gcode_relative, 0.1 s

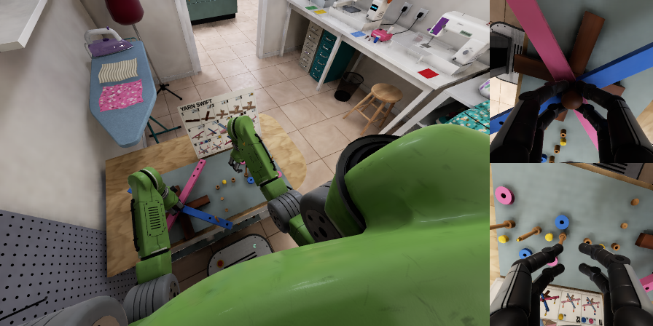R 454 -176 141, -1 1 -100, -25 97 1, 23, tips 18 -19 147, 18 19 146, -18 19 146, -18 -19 146. L 407 160 104, 0 -1 -100, 95 32 0, 9, tips 18 13 147, 18 -12 146, -18 -10 145, -18 10 146. Base. Camera 94 -28 815, 47 -21 -86, -42 -91 0

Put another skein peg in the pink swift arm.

T1 G91 G1 X4.4 Y-4.7 Z-3.2 A0.0 B0.2 C0.5 S23.0
T2 G91 G1 X0.0 Y0.0 Z0.0 A0.0 B0.0 C0.0 S0.0
